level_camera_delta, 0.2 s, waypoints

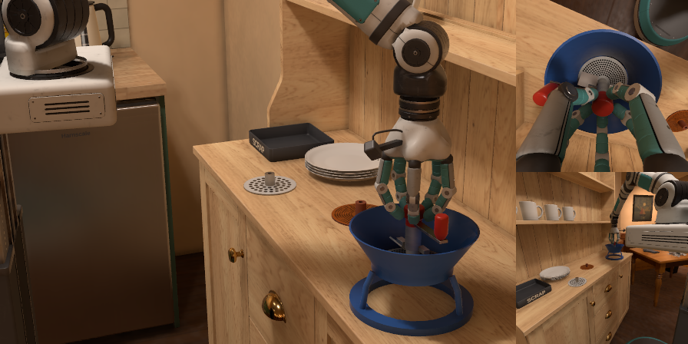R 230 501 1193, 0 100 -1, 26 1 96, 28, tips 0 -23 146, 23 -7 147, 14 18 146, -12 17 147, -20 -6 147. Base. Camera 666, -1 34 94, 100 3 0

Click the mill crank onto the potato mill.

R500497500500500500499t500500499i499501499m500500499r501500499l499500499 B500500500
